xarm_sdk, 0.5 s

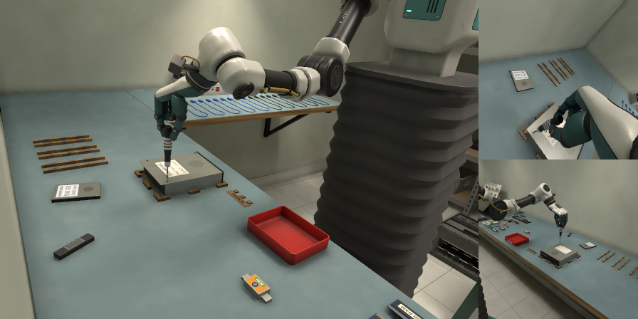R 576 -283 962, 5 -3 -100, 22 -97 4, 4, tips 15 33 124, 16 60 125, 7 44 67, -9 40 59, -20 38 54. Base. Camera 978 338 1226, -66 -64 -40, -72 68 9
arm.set_servo_cartesian([575.7, -282.8, 962.0, 177.6, -2.6, 13.0])
arm.set_gripper_position(35)
arm.move_thumb(15.4, 33.0, 124.0)
arm.move_index(15.7, 60.1, 125.3)
arm.move_middle(6.6, 43.8, 67.1)
arm.move_ring(-9.3, 40.0, 59.4)
arm.move_little(-20.1, 38.1, 54.3)
base.move(0.0, 0.0, 0.0)

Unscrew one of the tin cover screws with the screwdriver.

arm.set_servo_cartesian([578.8, -286.5, 961.0, 177.1, -2.5, 75.7])
arm.set_gripper_position(0)
arm.move_thumb(16.3, 44.6, 120.5)
arm.move_index(17.4, 49.3, 121.6)
arm.move_middle(6.5, 43.7, 67.5)
arm.move_ring(-9.5, 40.4, 59.6)
arm.move_little(-19.8, 38.6, 54.5)
base.move(0.0, -0.2, 0.0)
